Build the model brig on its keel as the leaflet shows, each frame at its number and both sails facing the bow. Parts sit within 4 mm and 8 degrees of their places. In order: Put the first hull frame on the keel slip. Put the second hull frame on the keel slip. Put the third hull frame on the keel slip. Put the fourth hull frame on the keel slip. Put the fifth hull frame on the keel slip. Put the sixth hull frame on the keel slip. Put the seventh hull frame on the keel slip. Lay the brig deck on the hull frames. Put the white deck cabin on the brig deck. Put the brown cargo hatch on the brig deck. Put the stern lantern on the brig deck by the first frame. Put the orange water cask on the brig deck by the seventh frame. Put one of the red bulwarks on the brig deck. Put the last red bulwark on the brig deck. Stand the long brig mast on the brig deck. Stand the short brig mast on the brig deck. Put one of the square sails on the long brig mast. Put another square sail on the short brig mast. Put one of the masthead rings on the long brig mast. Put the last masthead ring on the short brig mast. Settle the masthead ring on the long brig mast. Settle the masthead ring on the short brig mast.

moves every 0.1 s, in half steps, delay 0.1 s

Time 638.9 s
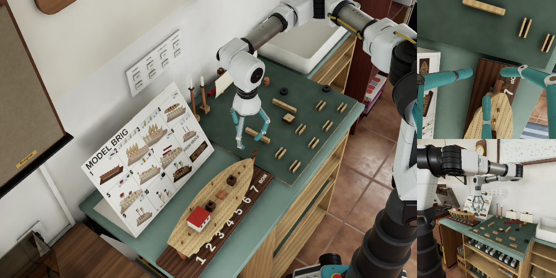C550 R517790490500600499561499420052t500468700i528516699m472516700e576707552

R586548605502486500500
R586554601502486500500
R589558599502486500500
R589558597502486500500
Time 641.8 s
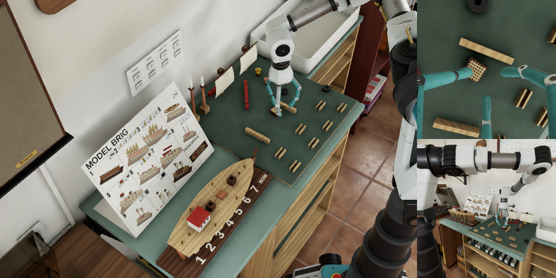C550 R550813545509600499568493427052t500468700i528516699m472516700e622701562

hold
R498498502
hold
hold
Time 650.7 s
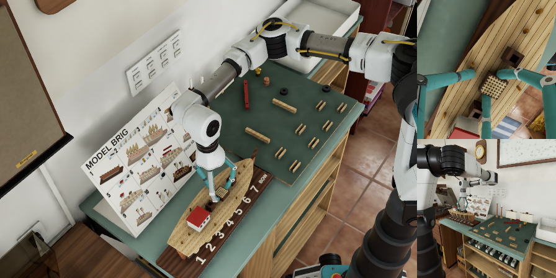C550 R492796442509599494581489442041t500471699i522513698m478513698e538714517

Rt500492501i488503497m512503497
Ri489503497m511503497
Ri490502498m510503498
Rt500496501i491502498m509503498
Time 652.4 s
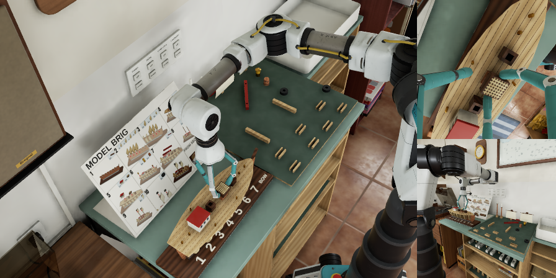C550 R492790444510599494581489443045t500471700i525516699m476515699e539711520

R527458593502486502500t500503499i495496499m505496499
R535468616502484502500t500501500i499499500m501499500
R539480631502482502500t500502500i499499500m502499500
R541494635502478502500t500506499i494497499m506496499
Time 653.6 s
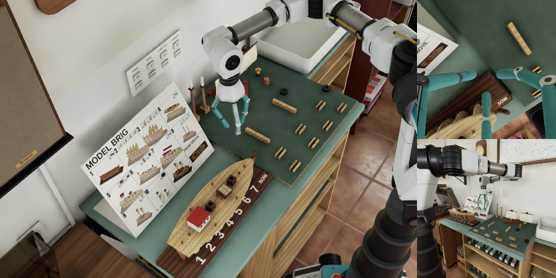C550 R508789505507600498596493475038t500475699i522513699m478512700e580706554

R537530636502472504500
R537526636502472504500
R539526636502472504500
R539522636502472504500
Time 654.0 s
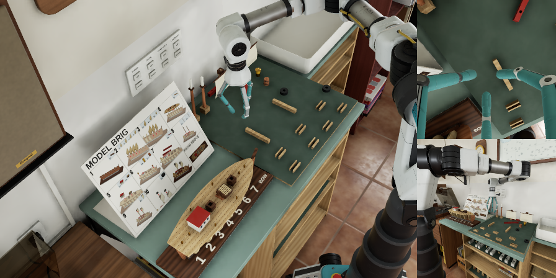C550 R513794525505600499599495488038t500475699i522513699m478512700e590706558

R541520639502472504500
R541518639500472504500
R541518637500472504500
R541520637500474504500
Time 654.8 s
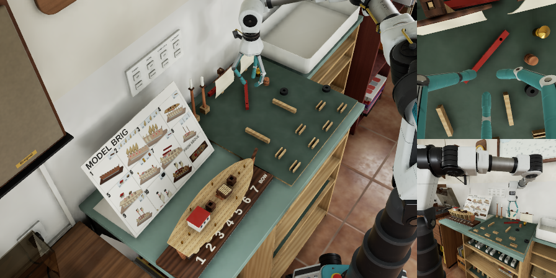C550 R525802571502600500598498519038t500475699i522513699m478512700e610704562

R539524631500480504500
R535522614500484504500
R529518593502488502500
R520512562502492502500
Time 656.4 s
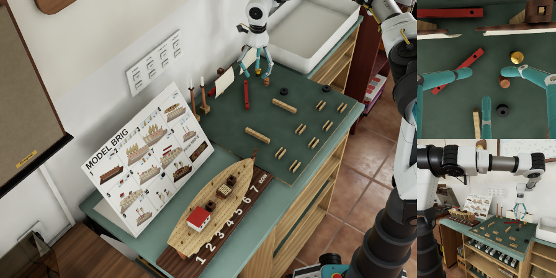C550 R529805579499600500595501533053t500467699i529517699m472516700e613703562

R472476357
R472474357498506500500
R470474356496514500500
R470472358496522502500e464504498
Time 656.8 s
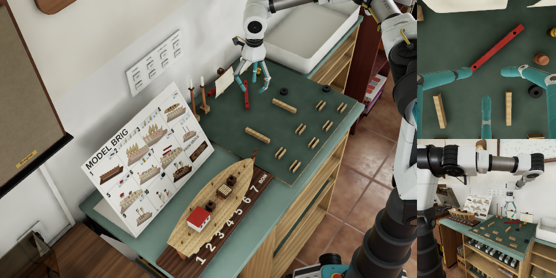C550 R524801556499600500595501530053t500467699i529517699m472516700e610704562

R470474360494526501500e458504498
R470476360494530503500e456502496
R470480358494534503500
R472482359494536503500
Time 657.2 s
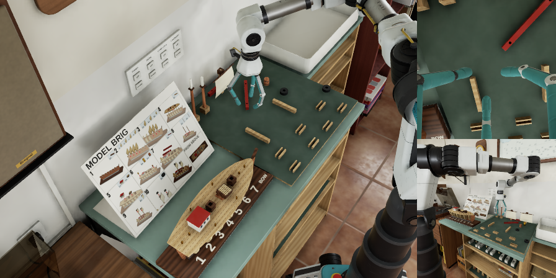C550 R519798536498600497599503517053t500467699i529517699m472516700e605704561

R474482357494538503500
R474478359493540505500
R474476357493542505500
R474474359493542505500e428506479
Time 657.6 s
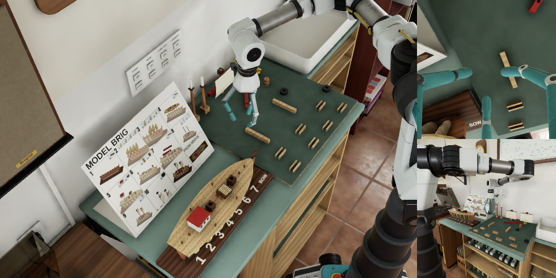C550 R514796513495600495600505495053t500467699i529517699m472516700e595706559

R474474359493542505500
R474474359495542506500
R474474357495542508500
R474474357497540508500
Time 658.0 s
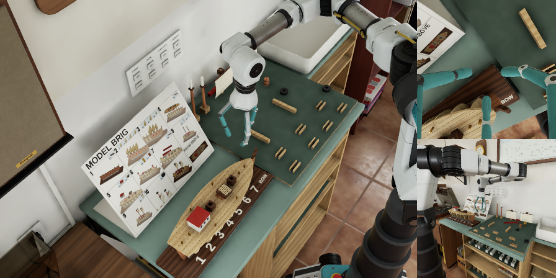C550 R509792490490599494596508472053t500467699i529517699m472516700e582707555

R474474357497538508500
R474476357497536506500e396502437
R472476359497534506500
R474478361497532506500
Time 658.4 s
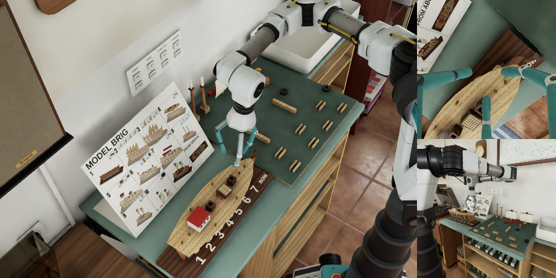C550 R504788467485599495587511452053t500467699i529517699m472516700e565709546

R475480369497528506500
R481484390498522504500
R484486414498516504500
R493490447
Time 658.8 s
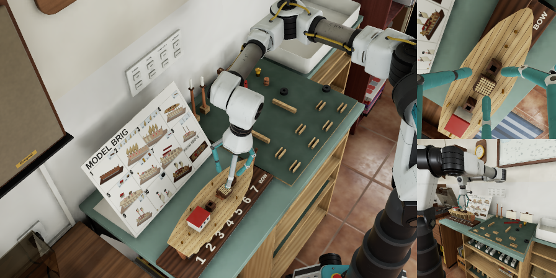C550 R500785445482598497578512439053t500467699i529517699m472516700e546709529

R499494474500504502500
R501496490
hold
hold
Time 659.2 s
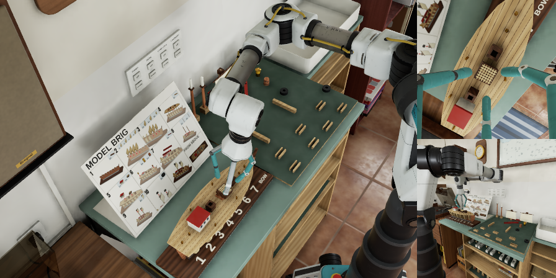C550 R499785442481598497577513437053t500467699i529517699m472516700e544709527

R500506498500498502500
R498516500
R496536500
R492548499
R492548497
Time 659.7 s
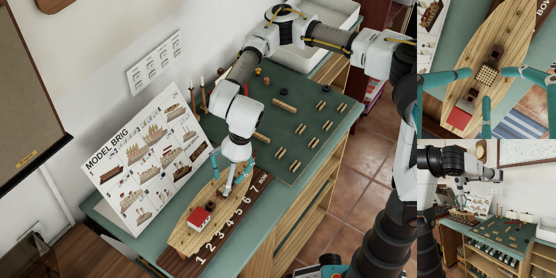C550 R498788442480598497577513438053t500467699i529517699m472516700e544711527

R494538495
R496522496
hold
hold
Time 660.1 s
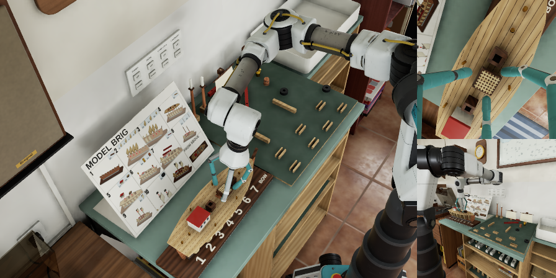C550 R497794442481598497577513438053t500467699i529517699m472516700e544714526

Rt500502500i498499500m503499500
Rt500508500i493496500m505497500
Rt500510500i491495500
Rt500505500i496498500m504497500
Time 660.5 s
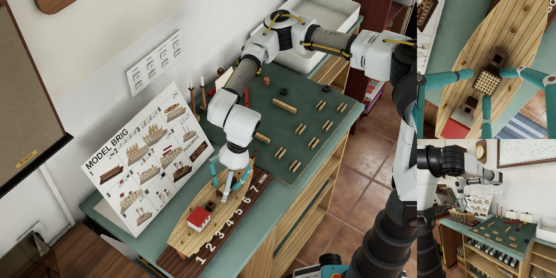C550 R497795442481598497577513438044t500473699i524514699m475514700e544714526

Rt500499500m501500500
Rt500503499i494497498m507496498
Rt500509497i487493496m513493496
Rt500514496i482490494m518490494
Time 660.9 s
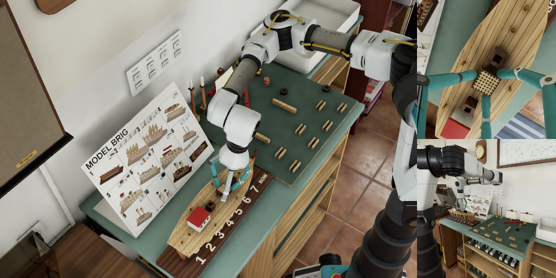C550 R497794442480598497577513438038t500476699i522512699m476512699e544714526

Rt500511497
R502496498t500506499i481494495m519494495
R502492498t500500501i483498496m517499496
R502486498t500498501i485501497m515501497
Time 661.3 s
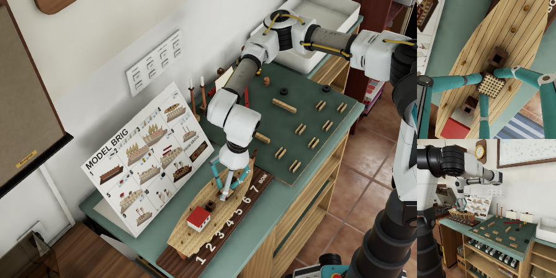C550 R497794442480598497577513438028t500485697i521508699m478508698e544714526

R502482498t500496501i487502497m513502498e503488506
R502478498i492500498m507499498e502484504
R502480498t500494502i498502501m503501501
R502484498
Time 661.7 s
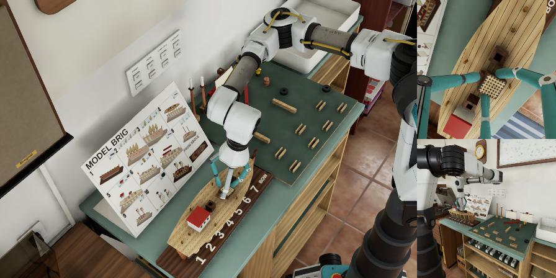C550 R497792442480598497577513438033t500481698i522510699m477510699e544712526

Ri497502500m505501500
Ri496501499
Ri495500499m506500499
R502498496i494499499m506500499
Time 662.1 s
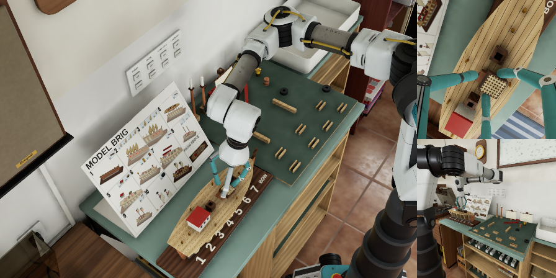C550 R497790442481598497577513438037t500477699i523513700m477512700e544711526

hold
R500498496500498500500i493499499m507499499
R492496497499496492500i492499498m507499498
R484496498498494482500i492498498m508499498
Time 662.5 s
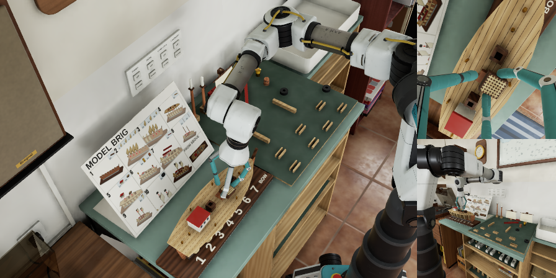C550 R497790442481598497578513439037t500477699i523513700m478512700e543711526

R476496500499492474500i491498498m508498498
R474498499499490470500m509498498
R474500497499490470500i490498498
R476502498501492472500m510498498
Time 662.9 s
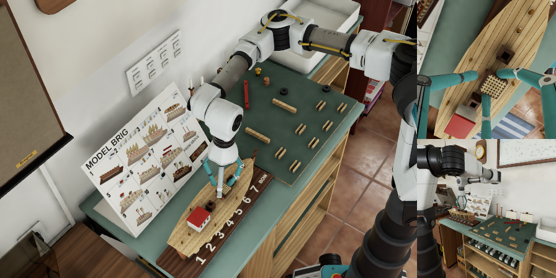C550 R494790442495600495581501442036t500477699i522512700m478512700e541712523

R484502498500494482500
Ri489498497m511498497
hold
R504498498500500500500i488498497
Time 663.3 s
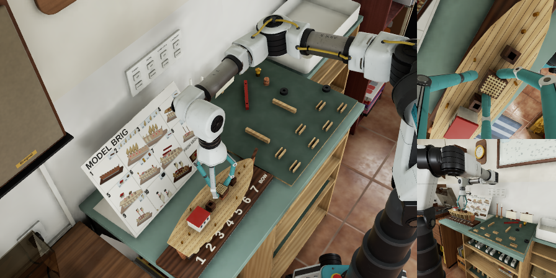C550 R492791442506600495583493444036t500477699i522512700m478512700e538713519

R502498496i488498497m512497497
hold
R502502498500502498500i487497497m513497497
R502508498502504496500
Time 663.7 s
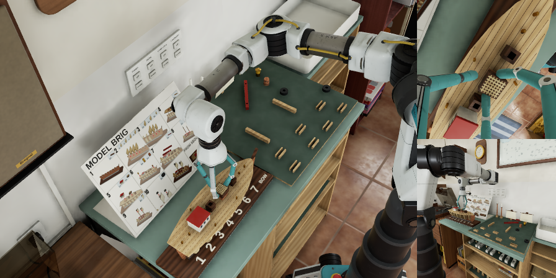C550 R492791442506600495583493444036t500477699i522512700m478512700e538713518

R502512500i486497497m514498497
R500514498502504498500m514498496
R500512498m515498496
R502512498i485498496
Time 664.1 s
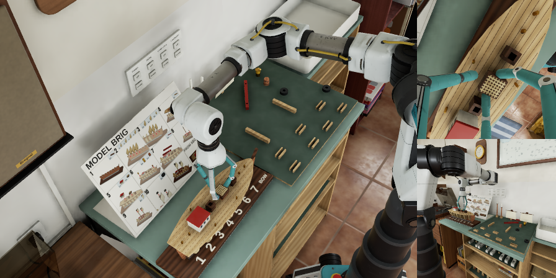C550 R492794442507600496581492442036t500477699i522511700m478512700e537714517

R502510498
R502510498m516497496
R502510498i484497496
R502508498
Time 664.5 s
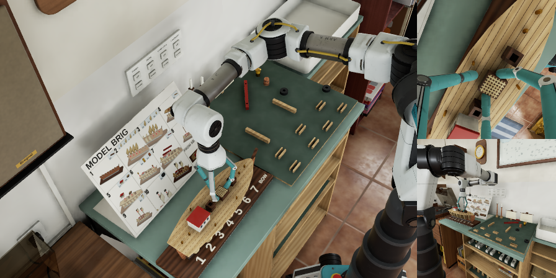C550 R492796442507600496581492442035t500477699i522511700m478511700e538715517

R502506498i483498496m517498496
hold
Ri482498495
Rm518497495
hold
Ri481497495m519497495
Rt500496500i484499495m516499496
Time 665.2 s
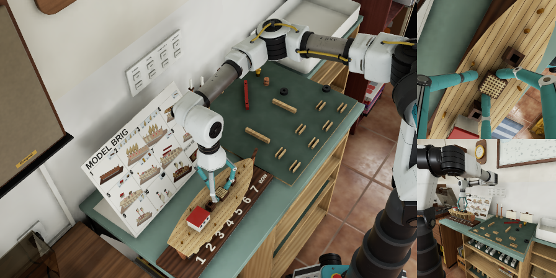C550 R492796442507600496581492442035t500477699i522511700m478511700e538715517

Rt500490500i489502496m511502496
Rt500489500i490503496m510503496
R502498498t500491501i490503497m509503497
Rt500493501i491503498
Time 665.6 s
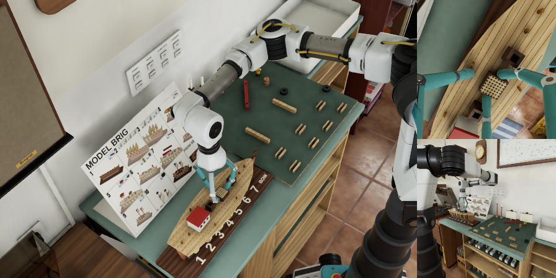C550 R492796442507600496581492442042t500470699i522513698m478513698e538715517

Ri492503498m508503498
Ri493503498m507503498
R502496496t500498501i494503499m506503499
R504492496
R504488496i495502500m505502500
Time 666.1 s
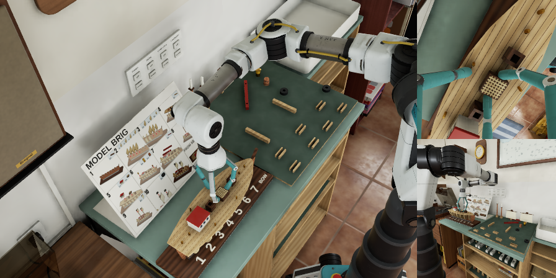C550 R492796442507600496581492442047t500466700i523516698m477515698e538715517

R502482498t500499500i496501499m504502500
R502478498t500501500i497501500m503501500
R502474498t500503500m503501500
R502474498t500504500i498500500m502500500
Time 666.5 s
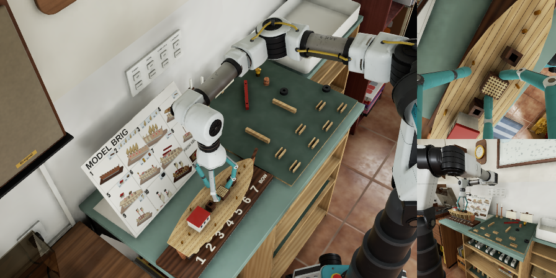C550 R492793442507600496581492442048t500467700i523517699m477517699e538714517

R502474498i498499500m501499500
Ri499499500
Ri500498500m500498500
hold
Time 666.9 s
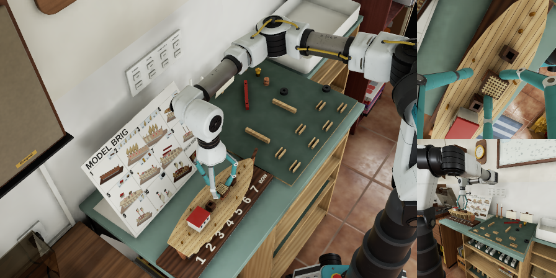C550 R492790442507600496581492442046t500469700i524516699m476516699e538713518

R500496498i501499500m500499500
Ri502500500m498500500
Ri502500500
Ri502500500m498500500
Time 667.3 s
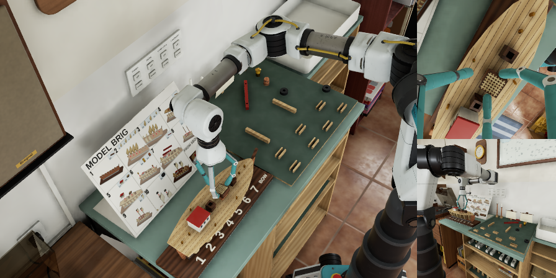C550 R492790442507600496581492442048t500469700i525516699m475516699e537713518

hold
Rm499500500
R504498496t500499499i502501500m498501500
R515492493503498508500
R529486487504494519500
